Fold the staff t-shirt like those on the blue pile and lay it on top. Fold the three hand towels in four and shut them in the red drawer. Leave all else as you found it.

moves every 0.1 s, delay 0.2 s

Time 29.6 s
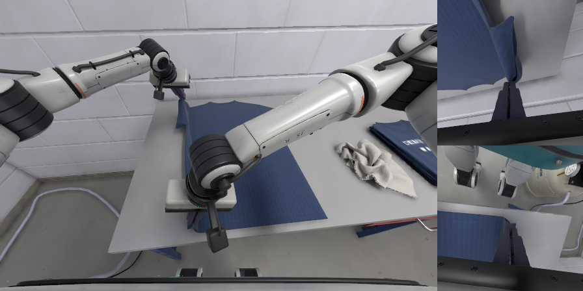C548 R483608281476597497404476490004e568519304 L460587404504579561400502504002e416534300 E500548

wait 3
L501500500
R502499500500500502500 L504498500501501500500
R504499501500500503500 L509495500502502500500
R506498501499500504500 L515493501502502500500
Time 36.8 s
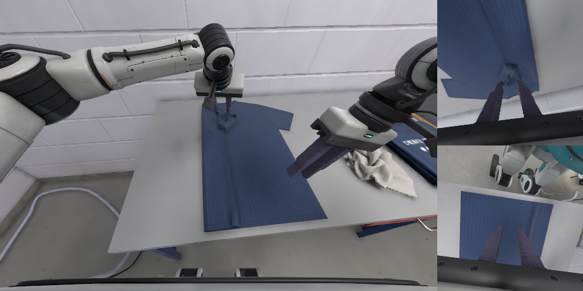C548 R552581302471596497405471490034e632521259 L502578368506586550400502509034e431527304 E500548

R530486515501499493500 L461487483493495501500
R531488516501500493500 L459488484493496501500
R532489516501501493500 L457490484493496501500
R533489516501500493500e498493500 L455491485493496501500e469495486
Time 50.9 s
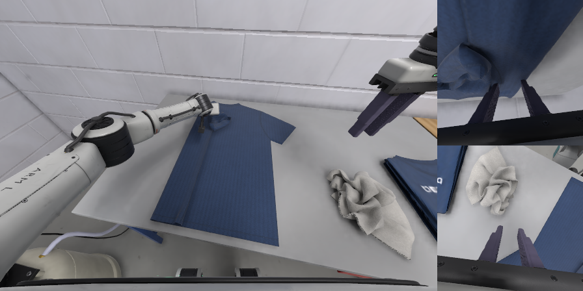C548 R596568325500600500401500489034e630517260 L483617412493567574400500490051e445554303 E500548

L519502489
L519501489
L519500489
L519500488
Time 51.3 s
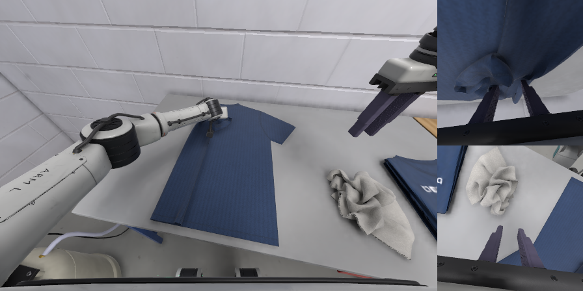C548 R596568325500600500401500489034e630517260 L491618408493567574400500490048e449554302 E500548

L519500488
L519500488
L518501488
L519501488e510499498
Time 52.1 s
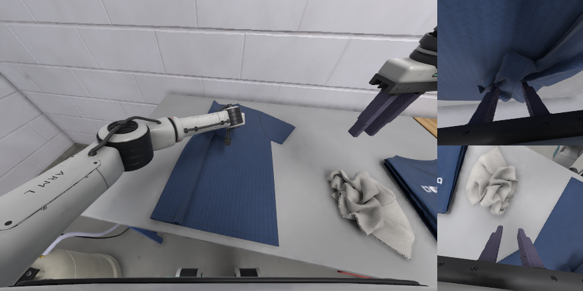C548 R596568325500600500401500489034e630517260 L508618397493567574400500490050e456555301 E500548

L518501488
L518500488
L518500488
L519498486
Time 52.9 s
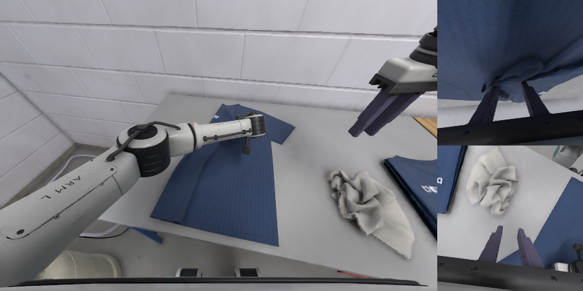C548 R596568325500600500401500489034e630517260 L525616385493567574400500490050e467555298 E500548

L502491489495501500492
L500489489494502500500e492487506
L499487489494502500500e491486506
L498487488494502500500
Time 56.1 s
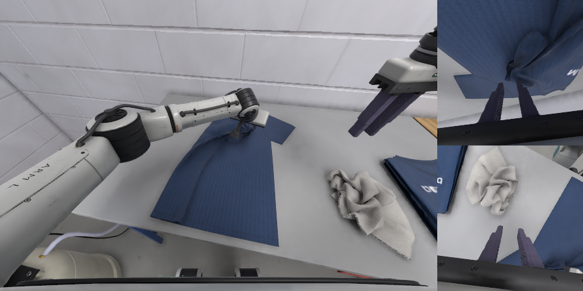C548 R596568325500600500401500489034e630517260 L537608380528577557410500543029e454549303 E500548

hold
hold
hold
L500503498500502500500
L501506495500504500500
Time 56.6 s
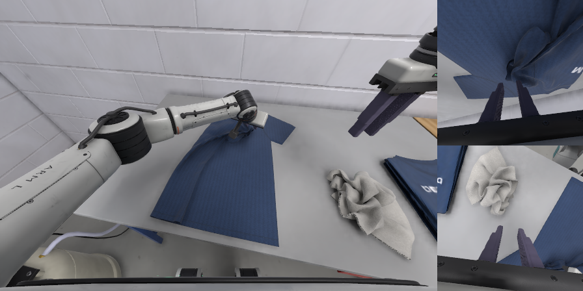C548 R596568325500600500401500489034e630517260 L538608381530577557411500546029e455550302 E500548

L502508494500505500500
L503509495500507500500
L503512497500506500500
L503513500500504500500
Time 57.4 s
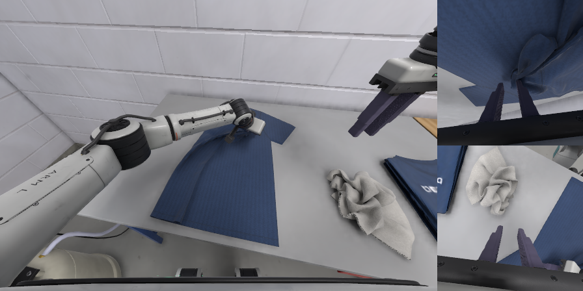C548 R596568325500600500401500489034e630517260 L541616379536576553417500556029e455555301 E500548

L501502504
hold
hold
hold
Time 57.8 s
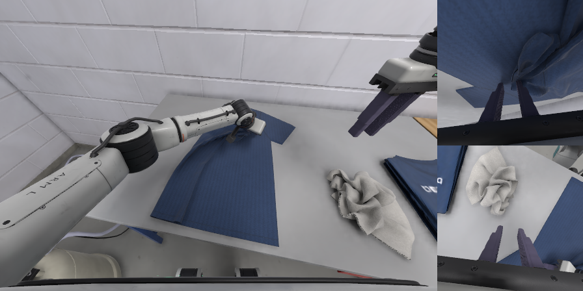C548 R596568325500600500401500489034e630517260 L541618381537577553418500557029e458555301 E500548

hold
L499500501500500500492
L498500502500500500485
L497500503
L497500502500500500480
L497500502
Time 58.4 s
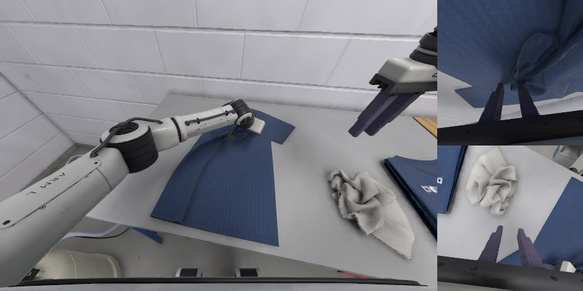C548 R596568325500600500401500489034e630517260 L541618382537576553418500557029e457555301 E500548

L497500502500500500495
L497500502
L498501501
hold
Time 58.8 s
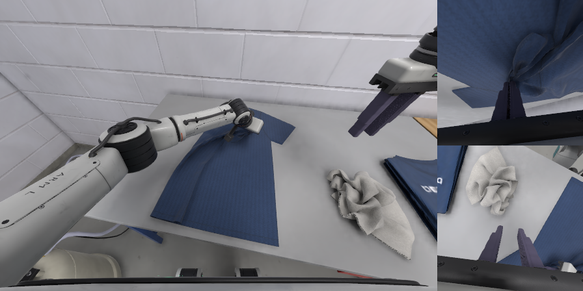C548 R596568325500600500401500489034e630517260 L540617383537576553418500557002e457555301 E500548

hold
hold
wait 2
L500494501
L500488503501499500500
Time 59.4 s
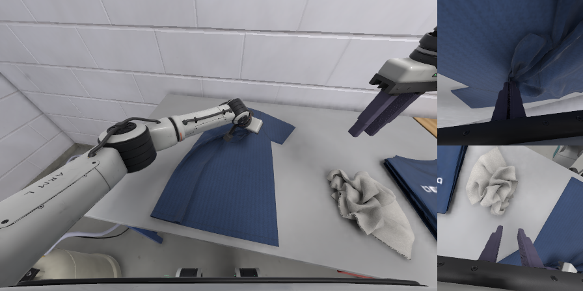C548 R596568325500600500401500489034e630517260 L539618383537576553418500557002e456556301 E500548

L501482504501498499500
L501478505501497499500
L499474506502496499500e497485503
L498471506502496499500
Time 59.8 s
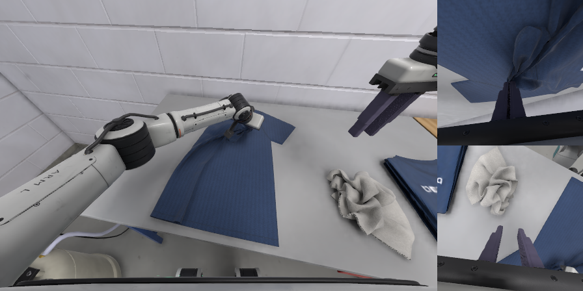C548 R596568325500600500401500489034e630517260 L539612384536576555416500555002e456554301 E500548

L494472507501496499500
L491473508501496499500
L487473510502495499500
L483473511502495500500
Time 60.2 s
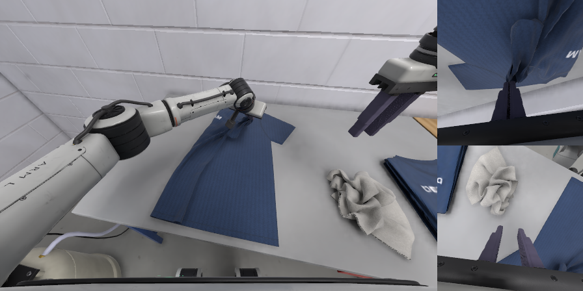C548 R596568325500600500401500489034e630517260 L537598388533573559413500549002e454546303 E500548

L481474513501495500500
L480476514501495499500
L478478514501495499500
L478479513502495500500e490486502
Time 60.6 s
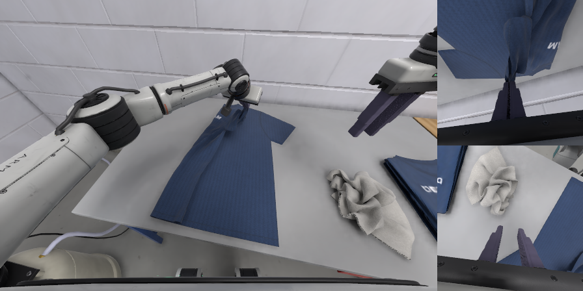C548 R596568325500600500401500489034e630517260 L530588392530572563410500543002e451542304 E500548

L477481513502495500500
L478484513501496499500
L476485512501496499500
L475484512501496500500
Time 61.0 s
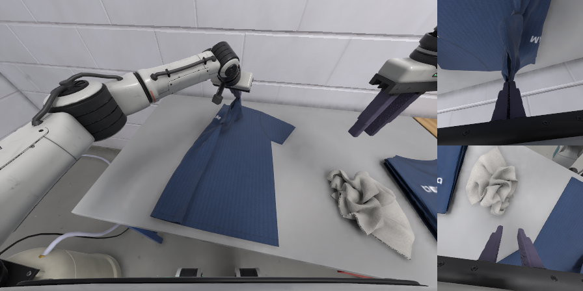C548 R596568325500600500401500489034e630517260 L519578399525570566407500535002e445537305 E500548

L474484511501496500500
L473485510501496500500
L471487510502496500500
L470488510502496500500
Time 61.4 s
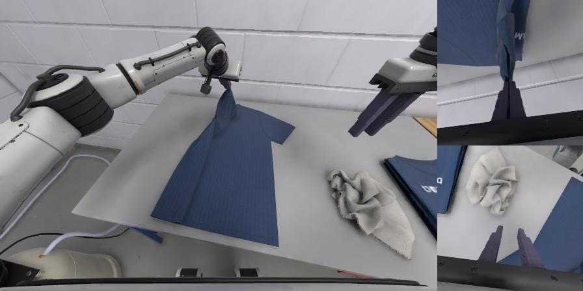C548 R596568325500600500401500489034e630517260 L509572403522569569405500530002e441535305 E500548

L470490510501496499500
L470491510501497499500e483496498
L470494510501496500500e486495498
L470497509501496500500
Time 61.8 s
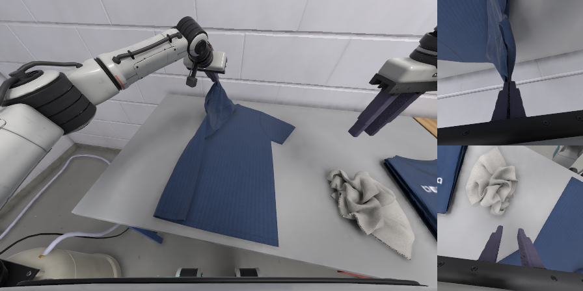C548 R596568325500600500401500489034e630517260 L495567407518568571403500525002e434533304 E500548

L470500509501496500500
L470500508500496500500
L470501508500495500500
L469502507500495500500
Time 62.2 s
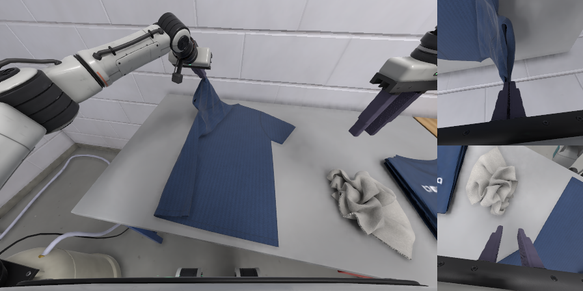C548 R596567325500600500401500489034e630517260 L480566411514567573402500519002e426532303 E500548

L469503507500496500500
L469503506500496500500
L472503505500496500500e489499497
L477503504500497500500e492498499
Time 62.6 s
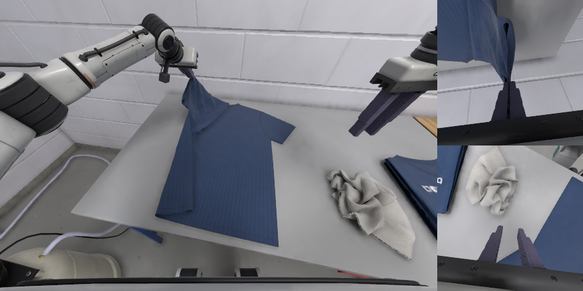C548 R596567325500600500401500489034e630517260 L467567414509567574401500512002e421533302 E500548

L482502504500497500500
L487503502
L493502501
hold
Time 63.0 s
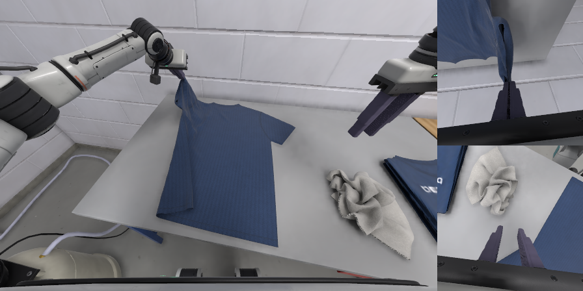C548 R596568325500600500401500489034e630517260 L459569416506567574400500508002e418534301 E500548

hold
hold
hold
hold
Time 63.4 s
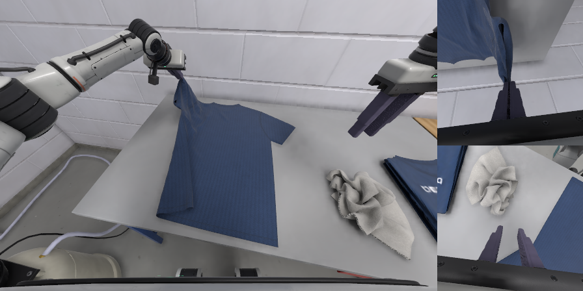C548 R596568325500600500401500489034e630517260 L458569416506567574400500508002e417534301 E500548

hold
hold
hold
hold
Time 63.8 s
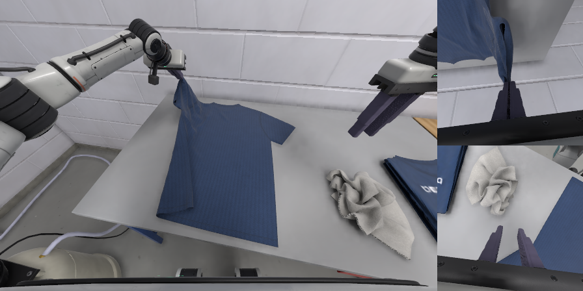C548 R596568325500600500401500489034e630517260 L458569416506567574400500508002e417534301 E500548

L505501499
L511502497
L516503496500501500500
L520504495500502500500
L525506494500502500500
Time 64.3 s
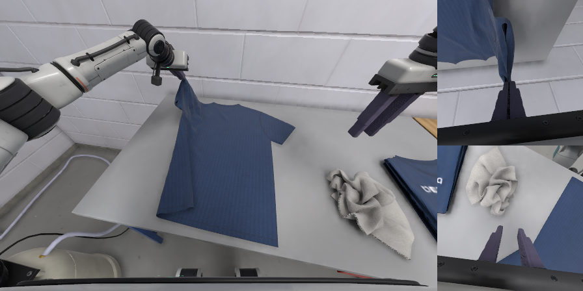C548 R596568325500600500401500489034e630517260 L461569415506567574400500508002e418534301 E500548

L528508493500502500500
L528508493500502500500
L528508494500502500500e511501503
L528510494500503500500e512501503
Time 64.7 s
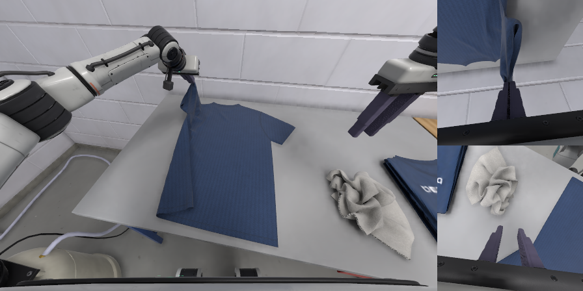C548 R596568325500600500401500489034e630517260 L472572412509567574401500511002e422536302 E500548

L528510495500504500500
L527511495500503500500
L528512495500503500500
L528514495500503500500
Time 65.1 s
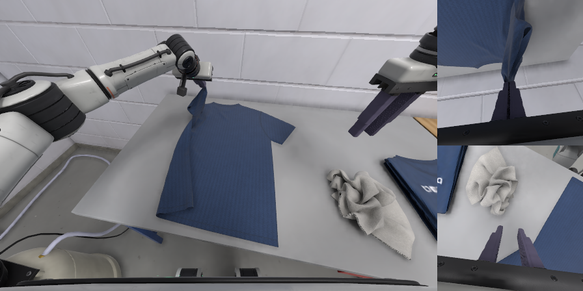C548 R596567325500600500401500489034e630517260 L486577410512567573401500516002e429537304 E500548

L527514495500503500500
L525515496500504500500
L524516496500504500500
L523517496501503500500
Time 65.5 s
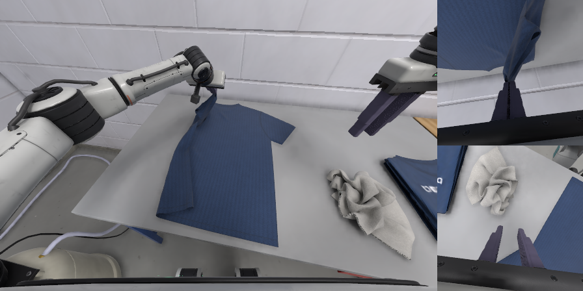C548 R596567325500600500401500489034e630517260 L497582408515567573402500521002e434540304 E500548

L523518496501503500500e514506500
L522521496500503500500
L520521496
L519523496500502500500
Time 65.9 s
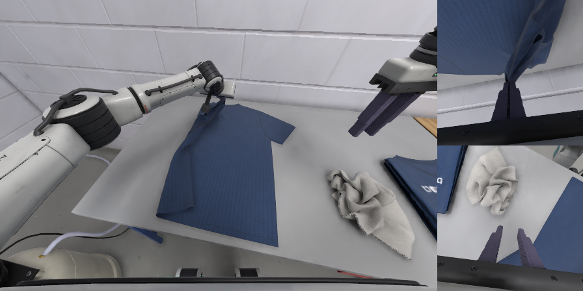C548 R596567325500600500401500489034e630517260 L507590407519567572403500525002e440543304 E500548

L518524497500503500500
L516525498500503500500
L514525497500503499500
L512522497500503499500
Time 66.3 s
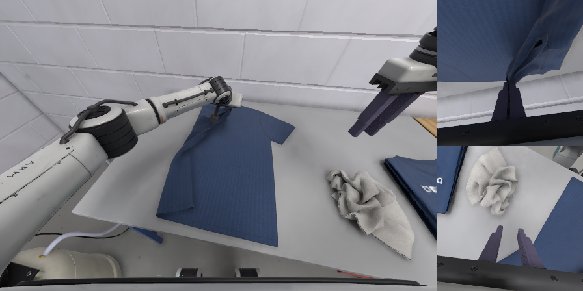C548 R596568325500600500401500489034e630517260 L516602405522567571404500529002e450550303 E500548

L509519498
L506515499500502500500
L504511499
L502506500
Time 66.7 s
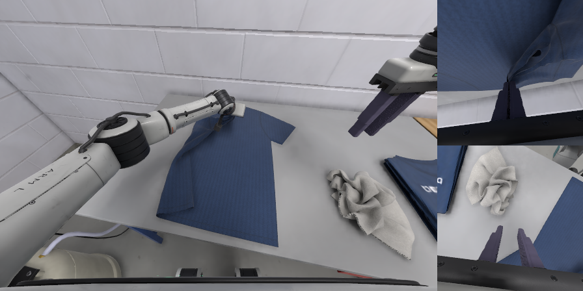C548 R596568325500600500401500489034e630517260 L520610404524567570405500532002e453553302 E500548

hold
hold
hold
hold
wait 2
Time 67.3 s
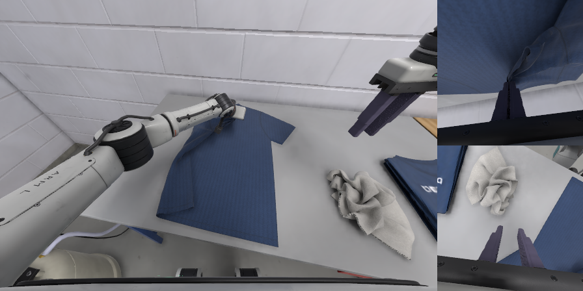C548 R596568325500600500401500489034e630517260 L521612404525567570406500533002e455555301 E500548

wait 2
L501503500
L502506500
L504507499
L503507500
L503507500
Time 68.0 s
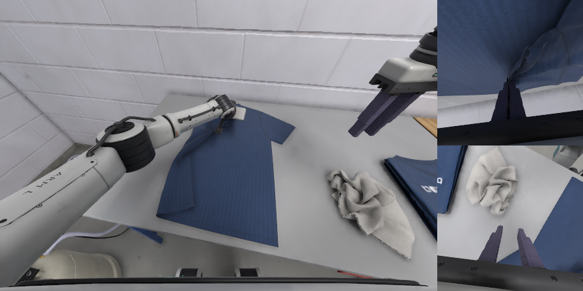C548 R596568325500600500401500489034e630517260 L521614404525567570406500533002e456555301 E500548

L502507500
L502504500
hold
hold
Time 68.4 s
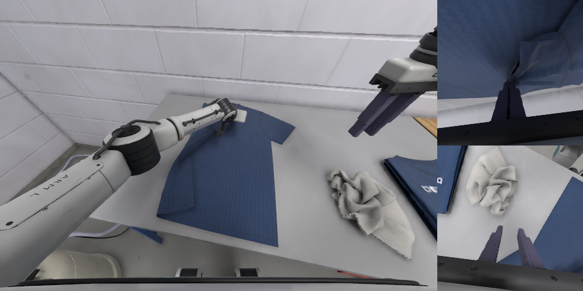C548 R596568325500600500401500489034e630517260 L522617404525567570406500533002e459557300 E500548

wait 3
L501500500500500500510
L502500499500500500513
L503500499
L502500500500500500520
L502500500
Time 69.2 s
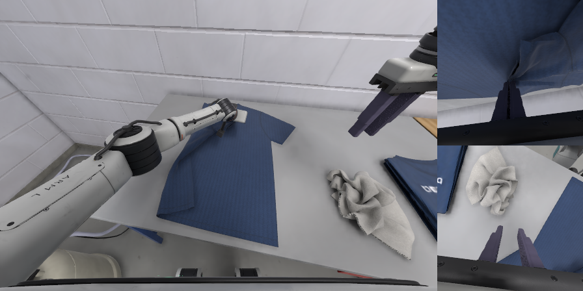C548 R596568325500600500401500489034e630517260 L523617404525567570406500533006e459557300 E500548

L502499499
hold
hold
hold
